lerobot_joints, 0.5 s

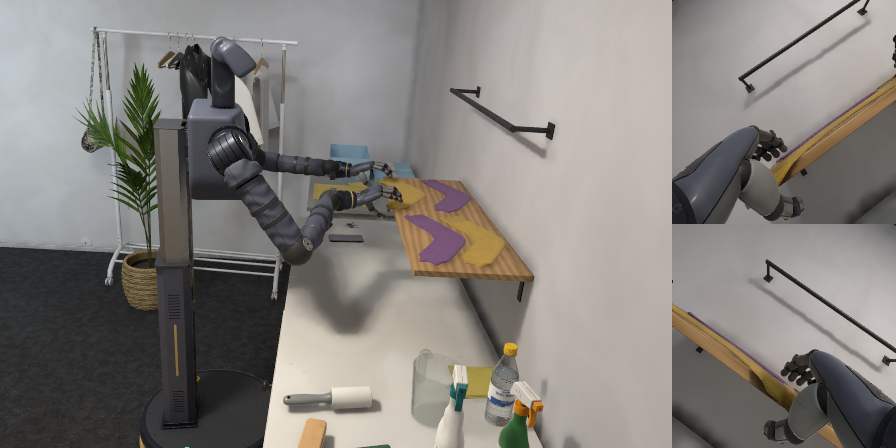R joints 35 17 -62 102 -46 -64 75, 615 -32 422, 81 3 -58, 58 2 81, 66, tips 15 6 124, 21 87 126, 4 87 126, -13 87 122, -28 90 109. L joints 21 49 -28 92 3 3 50, 663 264 421, 76 -29 -58, -54 21 -81, 66, tips 15 -6 124, 21 -87 125, 4 -87 125, -13 -88 122, -28 -90 109. Torso joints 830. Base. Camera 77 -1829 1042, 18 92 -35, 98 -17 6
{"right_j1.pos": 34.6, "right_j2.pos": 16.9, "right_j3.pos": -62.2, "right_j4.pos": 102.4, "right_j5.pos": -46.3, "right_j6.pos": -64.1, "right_j7.pos": 75.1, "right_grip.pos": 69, "right_thumb_x.pos": 14.6, "right_thumb_y.pos": 5.9, "right_thumb_z.pos": 124.3, "right_index_x.pos": 21.3, "right_index_y.pos": 87.0, "right_index_z.pos": 125.6, "right_middle_x.pos": 3.7, "right_middle_y.pos": 87.2, "right_middle_z.pos": 125.5, "right_ring_x.pos": -13.0, "right_ring_y.pos": 87.4, "right_ring_z.pos": 122.1, "right_little_x.pos": -27.7, "right_little_y.pos": 89.7, "right_little_z.pos": 109.0, "left_j1.pos": 20.6, "left_j2.pos": 48.8, "left_j3.pos": -27.7, "left_j4.pos": 91.6, "left_j5.pos": 2.7, "left_j6.pos": 2.6, "left_j7.pos": 50.4, "left_grip.pos": 68, "left_thumb_x.pos": 14.5, "left_thumb_y.pos": -6.2, "left_thumb_z.pos": 124.2, "left_index_x.pos": 21.4, "left_index_y.pos": -86.8, "left_index_z.pos": 125.3, "left_middle_x.pos": 3.5, "left_middle_y.pos": -86.9, "left_middle_z.pos": 125.4, "left_ring_x.pos": -12.7, "left_ring_y.pos": -87.9, "left_ring_z.pos": 121.8, "left_little_x.pos": -27.5, "left_little_y.pos": -90.1, "left_little_z.pos": 108.9, "t1.pos": 830.5, "forward.pos": 0.0, "left.pos": 0.0, "turn_left.pos": 0.0}

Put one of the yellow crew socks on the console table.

{"right_j1.pos": 36.6, "right_j2.pos": 16.7, "right_j3.pos": -62.0, "right_j4.pos": 99.2, "right_j5.pos": -45.2, "right_j6.pos": -62.2, "right_j7.pos": 76.6, "right_grip.pos": 69, "right_thumb_x.pos": 14.7, "right_thumb_y.pos": 5.9, "right_thumb_z.pos": 124.4, "right_index_x.pos": 21.2, "right_index_y.pos": 87.2, "right_index_z.pos": 125.6, "right_middle_x.pos": 3.7, "right_middle_y.pos": 87.4, "right_middle_z.pos": 125.6, "right_ring_x.pos": -13.0, "right_ring_y.pos": 87.6, "right_ring_z.pos": 122.1, "right_little_x.pos": -27.7, "right_little_y.pos": 89.9, "right_little_z.pos": 109.3, "left_j1.pos": 24.9, "left_j2.pos": 47.5, "left_j3.pos": -30.9, "left_j4.pos": 87.8, "left_j5.pos": 3.0, "left_j6.pos": 3.3, "left_j7.pos": 50.3, "left_grip.pos": 69, "left_thumb_x.pos": 14.6, "left_thumb_y.pos": -6.2, "left_thumb_z.pos": 124.2, "left_index_x.pos": 21.4, "left_index_y.pos": -87.0, "left_index_z.pos": 125.3, "left_middle_x.pos": 3.6, "left_middle_y.pos": -87.1, "left_middle_z.pos": 125.4, "left_ring_x.pos": -12.6, "left_ring_y.pos": -87.5, "left_ring_z.pos": 121.8, "left_little_x.pos": -27.6, "left_little_y.pos": -90.3, "left_little_z.pos": 108.8, "t1.pos": 830.6, "forward.pos": 0.2, "left.pos": 0.0, "turn_left.pos": 0.0}
